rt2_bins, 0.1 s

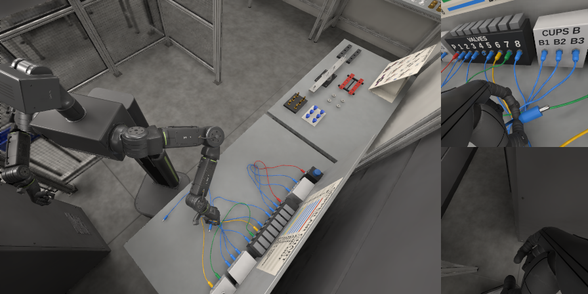R 318 -268 137, -6 71 -71, 63 -52 -58, 10, tips 14 23 91, 14 55 92, 6 37 62, -8 34 55, -18 33 50. L 232 525 101, 35 -9 -93, 22 -96 17, 0, tips 17 -33 90, 20 -45 92, 5 -38 53, -9 -36 47, -19 -35 43. Base. Camera 349 576 1160, -46 -9 -89, -23 97 2

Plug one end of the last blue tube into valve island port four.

0 128 128 128 128 128 128 223 128 128 128 128 128 128 128 128 128 128 128 128 128 128 128 118 143 129 127 129 143 255 128 128 128 128 128 128 128 128 128 128 128 128 128 128 128 128 128 128
